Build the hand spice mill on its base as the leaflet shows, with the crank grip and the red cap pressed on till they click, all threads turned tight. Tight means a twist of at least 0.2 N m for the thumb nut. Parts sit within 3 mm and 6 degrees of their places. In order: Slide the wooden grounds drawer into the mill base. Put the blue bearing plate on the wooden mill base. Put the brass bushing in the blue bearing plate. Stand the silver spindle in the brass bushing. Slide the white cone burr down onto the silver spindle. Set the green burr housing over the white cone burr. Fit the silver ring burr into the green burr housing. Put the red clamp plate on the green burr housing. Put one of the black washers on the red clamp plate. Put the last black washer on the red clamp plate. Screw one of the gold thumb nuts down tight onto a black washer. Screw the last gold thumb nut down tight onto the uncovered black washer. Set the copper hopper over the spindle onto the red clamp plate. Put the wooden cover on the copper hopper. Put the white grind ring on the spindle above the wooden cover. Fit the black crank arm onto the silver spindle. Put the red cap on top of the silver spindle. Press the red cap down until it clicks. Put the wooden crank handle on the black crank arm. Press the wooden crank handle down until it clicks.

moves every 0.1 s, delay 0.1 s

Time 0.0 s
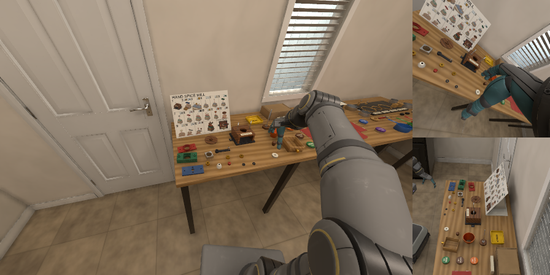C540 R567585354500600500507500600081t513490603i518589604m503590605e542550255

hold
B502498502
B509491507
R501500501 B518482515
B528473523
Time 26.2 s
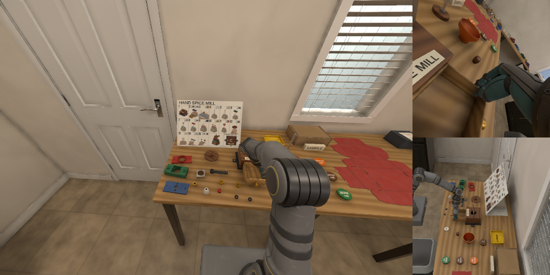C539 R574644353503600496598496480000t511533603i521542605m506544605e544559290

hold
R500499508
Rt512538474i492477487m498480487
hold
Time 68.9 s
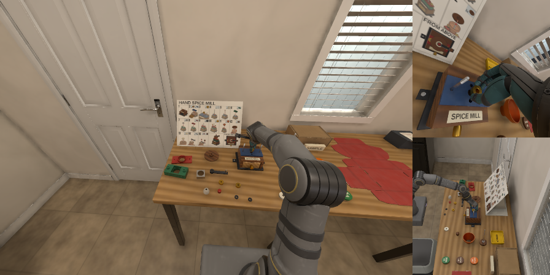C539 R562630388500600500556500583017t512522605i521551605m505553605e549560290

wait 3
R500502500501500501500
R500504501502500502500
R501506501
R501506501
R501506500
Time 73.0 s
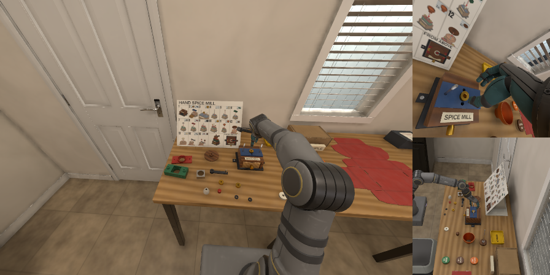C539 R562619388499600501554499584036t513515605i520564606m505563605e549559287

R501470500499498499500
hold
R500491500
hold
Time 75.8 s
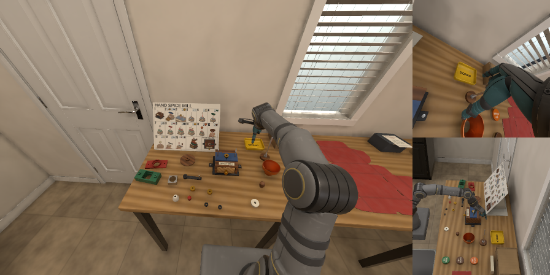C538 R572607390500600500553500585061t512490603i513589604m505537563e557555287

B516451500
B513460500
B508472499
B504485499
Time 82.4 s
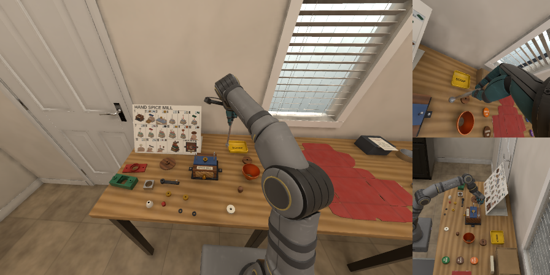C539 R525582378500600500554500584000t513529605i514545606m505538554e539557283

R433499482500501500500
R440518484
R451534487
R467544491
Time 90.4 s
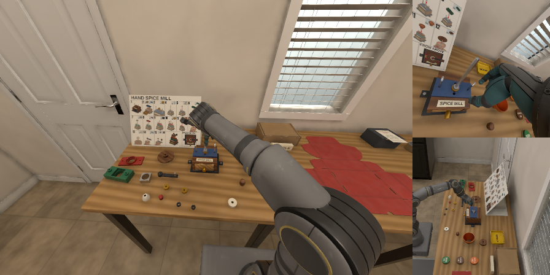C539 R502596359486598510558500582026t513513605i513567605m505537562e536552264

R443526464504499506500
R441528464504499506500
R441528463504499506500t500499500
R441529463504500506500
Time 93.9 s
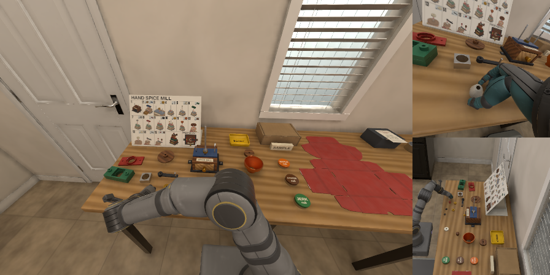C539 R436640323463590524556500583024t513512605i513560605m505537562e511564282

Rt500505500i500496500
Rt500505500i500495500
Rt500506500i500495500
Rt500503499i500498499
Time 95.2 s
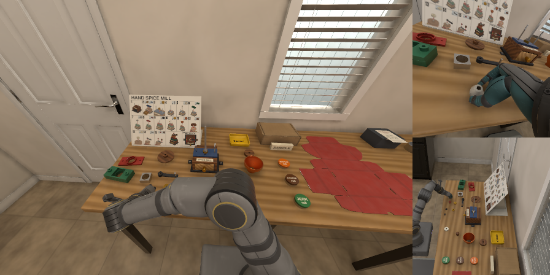C539 R436639323463590524556500583017t512517605i512556606m506537557e511564282

R529451522500494500500
R535446527500493500500
R540444531500493500500
R542444533500493500500
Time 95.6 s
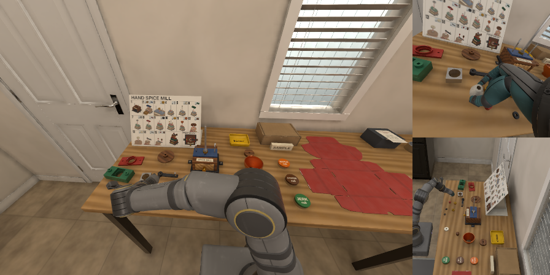C539 R443626328462590522551500586017t512517604i512556606m506537557e521558276

R544445534501493500500
R545446535501492500500t501505499i501495498
R546446536501492500500t501506499i501494498m500500499
R547447537500492500500t501507499i501493498
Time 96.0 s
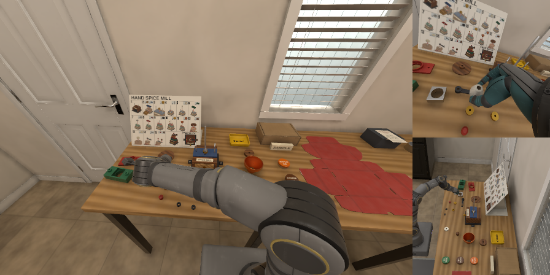C539 R455610338460590519544501590017t512517604i512556606m506537557e531552266

R547448537500492500500t501508499m500500498
R548450537500492500500t501509499i501492498m500500498
R549451538501492500500t501510498i501491497m500500498
R550453539501492500500m500501498
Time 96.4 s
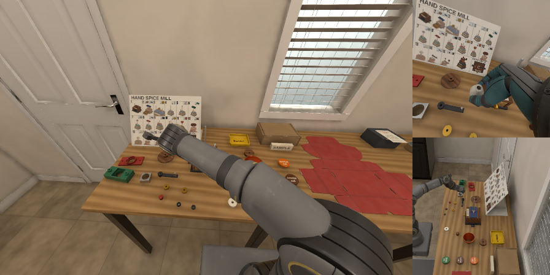C539 R469594349459590515537501593016t513518604i513555605m506537555e534551259

R551455540501492500500
R552459541500492500500
R553467541500492500500
R551478539500493500500
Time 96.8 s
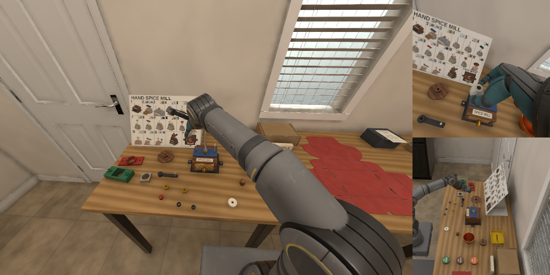C539 R484580360457590512529501596016t513518604i513555605m506538553e536551261

R542495532501494500500
R529509522501495500500
R517513512
Rt501508499i501492499m500500499
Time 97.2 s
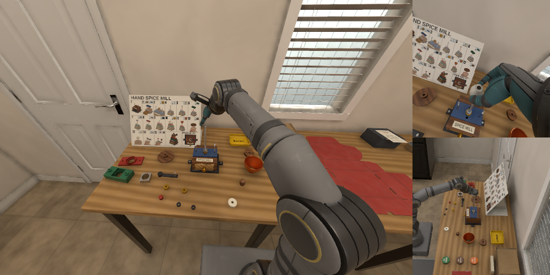C539 R500580369456590509521501598016t513518604i513555605m506538553e542556266

Rt501504499i501495499m500499500
Ri501496499m500499502
R501500501m500499503
Rt500504500
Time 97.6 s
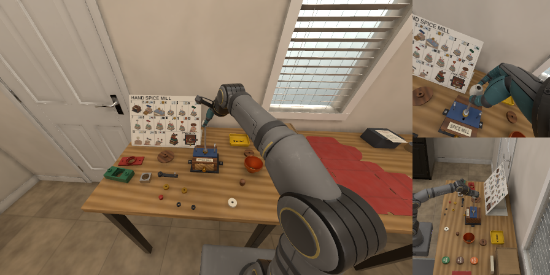C539 R499579372456590509521500598017t513517604i513556605m506537553e538552267

Rm500500502
hold
hold
hold
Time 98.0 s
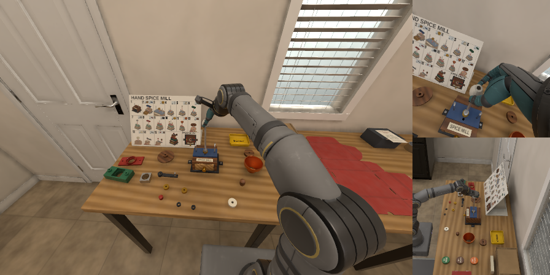C539 R499579372456590509521500598017t513517605i513556605m506537556e538552267

hold
R501500500499500500500
R500501501498502498500
R500503501497504496500
R500505501
R500506501
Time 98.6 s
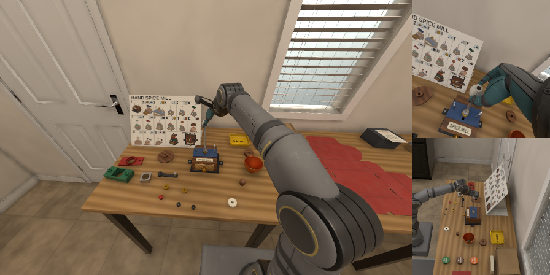C539 R501583370458590508521501598017t513517605i513556605m506537556e542556267

R500506500500502499500
R501506500
R501506500
R501506501
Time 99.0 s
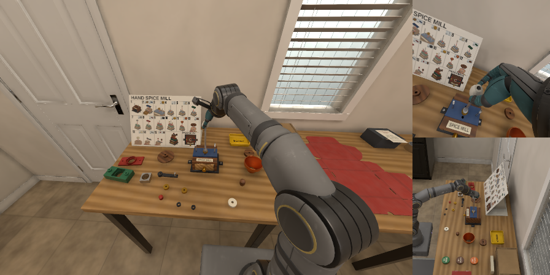C539 R499581372460591509525502597017t513517605i513556605m506537556e537552268

R501505501
hold
hold
R501500500
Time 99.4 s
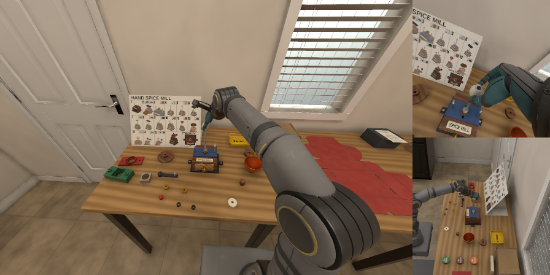C539 R499583372460591509525502597017t513517605i513556605m506537556e537552268

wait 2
R501509500
R501520500499499501500
R501533501
R502543501
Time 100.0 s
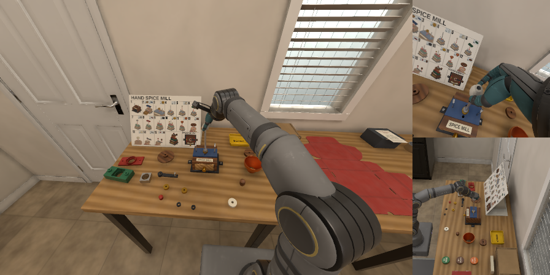C539 R499585372460591509525502597017t513517605i513556605m506537556e538552268

R502549501
R501552500
R501552500
R501551499
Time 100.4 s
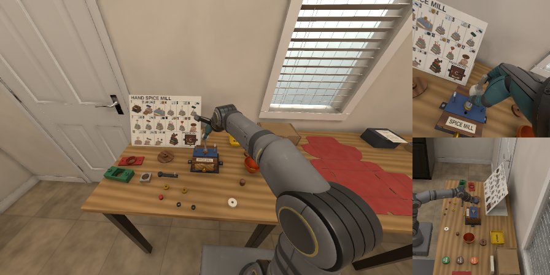C539 R499599372459591508525503597017t513517605i513556605m506537556e538552268

R501544500
R501536500
R500523500
hold
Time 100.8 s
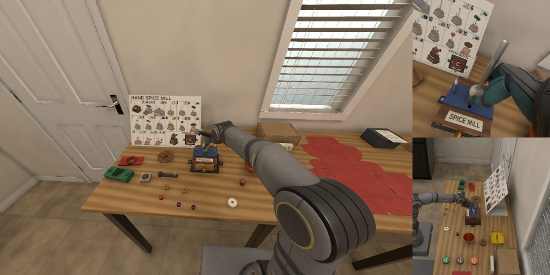C539 R499613372459591508525502597017t513517605i513556605m506537556e538553270

hold
R501501500
R501500500
hold
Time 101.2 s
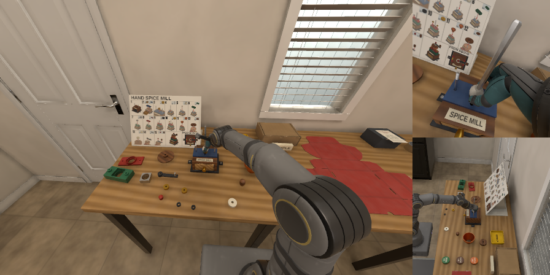C539 R499616372459591508525503597017t513517605i513556605m506537556e538553270

Ri500497500
Rt500501500i500499500
Rt500499500i500501500
Rt500498500
Rt500498500i500502500
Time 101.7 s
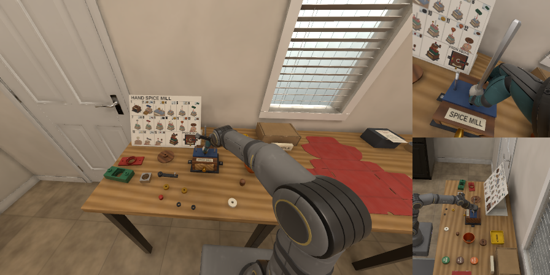C539 R499616372459591508525502597018t513516605i513556605m506537556e538553270

Rt500497500i500503500
Rt500495500i500507500m500500501
Rt500497500i500507500m500500503
Ri500506500m500500504
Rm500500504
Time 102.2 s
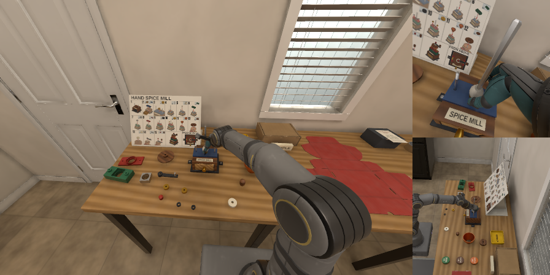C539 R499616372459591508525503597026t513512605i513563605m506537558e538553270

hold
hold
R501498500m500500501
R504491500
R507480499
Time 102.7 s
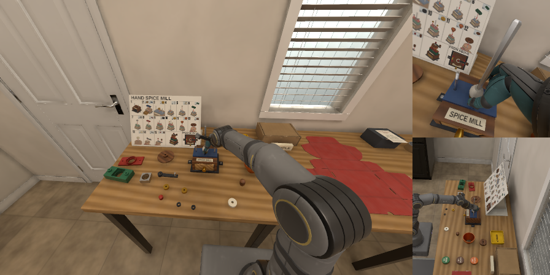C539 R499616372459591508525503597027t513511605i513566605m506537562e538553270

R508465499501500500500
R507451499501499499500
R505439500
R502431500
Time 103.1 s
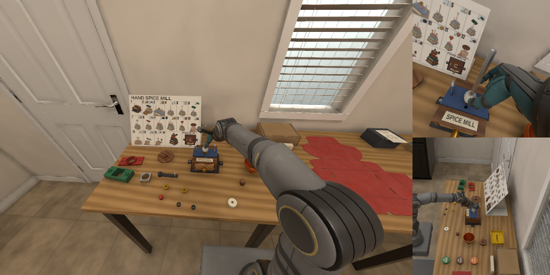C539 R501606372460591509524502597028t513511605i513566605m506537562e538552268

R501427500501499500500
R501426499501498500500
R501430499
R501435500
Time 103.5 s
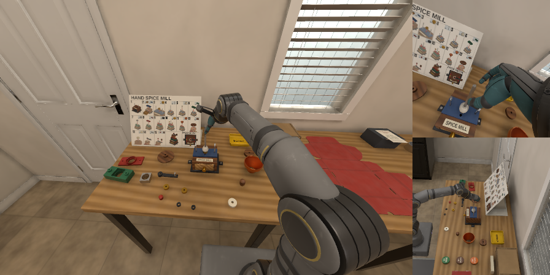C539 R501584372460591509523501597028t513511605i513566605m506537562e538552266

R501447500501499500500
R501460500
R501475500
hold
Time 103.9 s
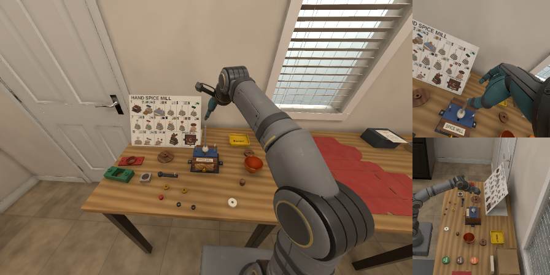C539 R501568371460591509522500598028t513511605i513566605m506537562e538553270

hold
hold
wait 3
Ri500502501m499500501
Rt500495500i501507501m499501510
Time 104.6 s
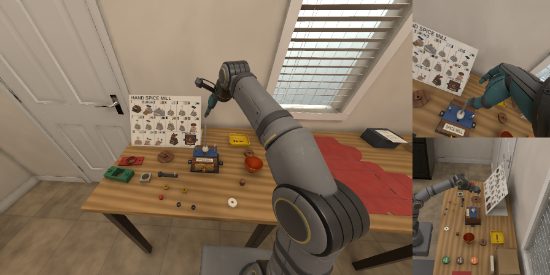C539 R501566371460591509522500598028t513511605i513566605m506537562e538553271

Rt500487501i504514501m499511529
Rt500481499i506519499m499537539
Rt500483498m501549531
Ri504509498m501540514
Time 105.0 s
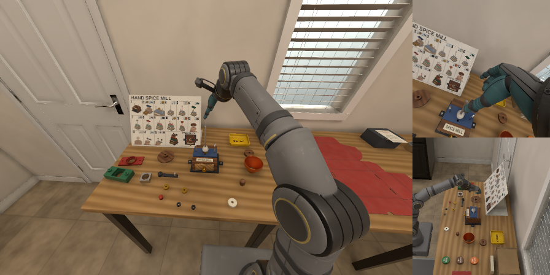C539 R501566371460591509522500598062t513497605i517584606m504557599e538553271

Rm501522502
hold
hold
B500504500
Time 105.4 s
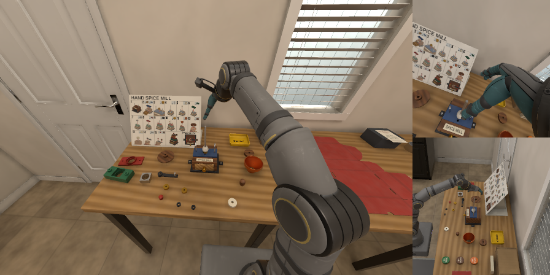C539 R501566371460591509522500598081t513489603i520589604m505589606e538553271

B500515500
B500531500
R497500501500500499500 B500547500
B500557500
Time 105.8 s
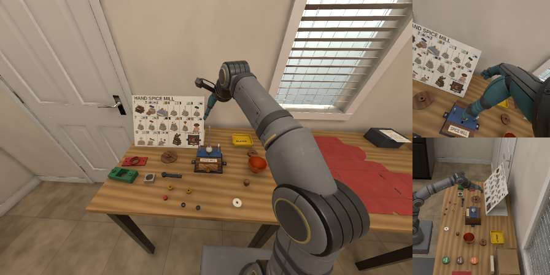C539 R502563373460591509522500598081t513489603i520589604m505589606e540550272

B500560500
B500556500
B500547500
B500534500
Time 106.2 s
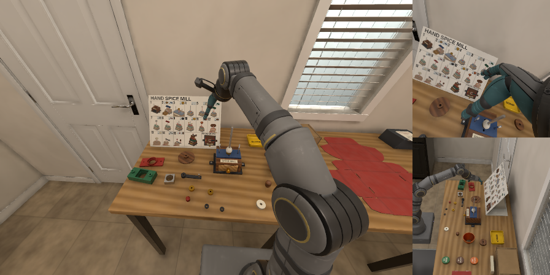C539 R500565375461592509522499598081t513489603i520589604m505589606e540552275

B500517500
R504499500
hold
hold
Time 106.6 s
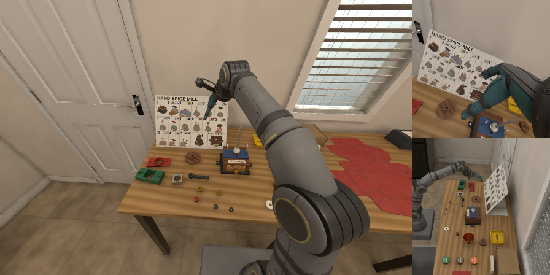C539 R502567372460591509521499598081t513489603i520589604m505589606e540554272

hold
hold
hold
R491507497t500503501i500498501m500499500
R480516493i500497501m500498500
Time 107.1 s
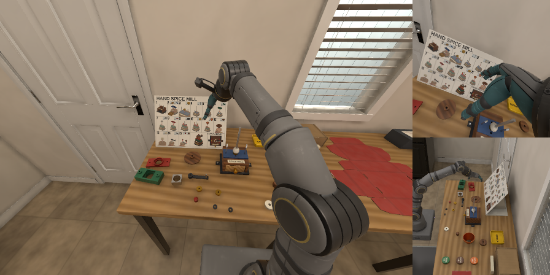C538 R503565375461591509522499598081t513489603i520589604m505589606e540552274

R465525488
R455531485
R448534482
R444536480
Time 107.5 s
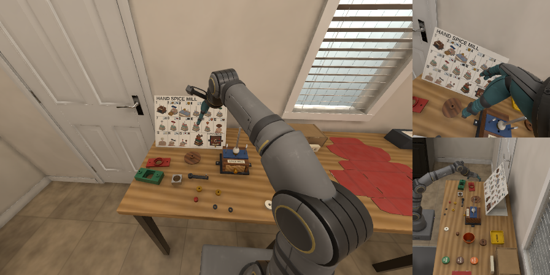C538 R495571372461591509522499598081t513492604i520587605m505587606e539551272

R442536479
R441536479
R440536480
R441537480
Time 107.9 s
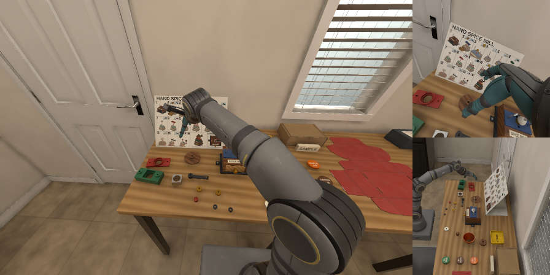C538 R478582366461592509522499598081t513492604i520586605m505587606e536551271

R441538480
R443540480
R444542480
R446544481
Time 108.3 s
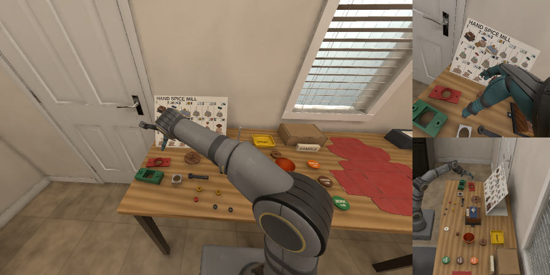C538 R460593360461592509522499598081t513492604i520586605m505587606e532553276

R449548482
R453551484
R460555486
R468556489
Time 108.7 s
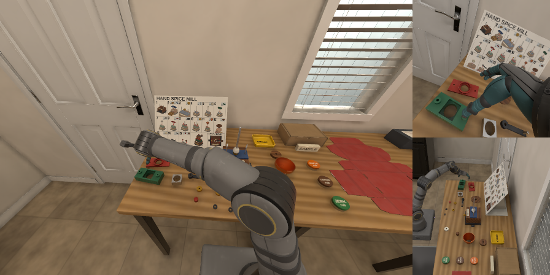C539 R442609351461592509521499598081t513492604i520586605m505587606e523559279

R479551492499499501500
R488543495
R495529498
hold
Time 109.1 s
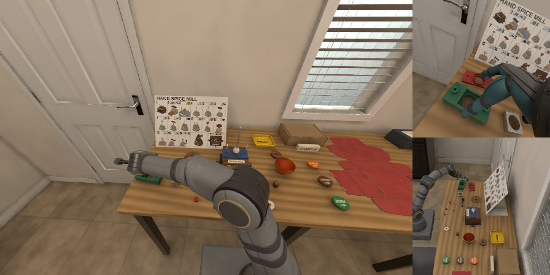C539 R433625349461592508520500598081t513492604i520586605m505587606e516563283

hold
hold
hold
hold
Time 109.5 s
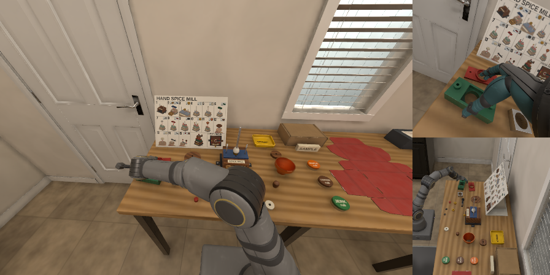C539 R433629348460591508520500598081t513492604i520586605m505587606e515564283

hold
R501506500t500506500i500495500m500496499
R501512500
R501519499t500505500i500496500m500495500
R500521499501501500500t500505500i500496500m500494501
R501519499t500506500i500495500m500494500
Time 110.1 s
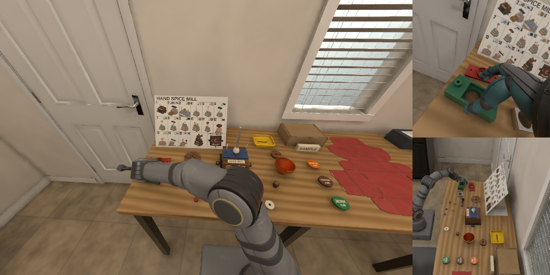C539 R433633348460591508520500598071t513498604i520581605m505582605e514565284

R501516500t500506500m500495500
R501510500500500500500t500505500i500496500m500495500
R501506501t500505500i500495500m500495500
Rt500505500m500495500
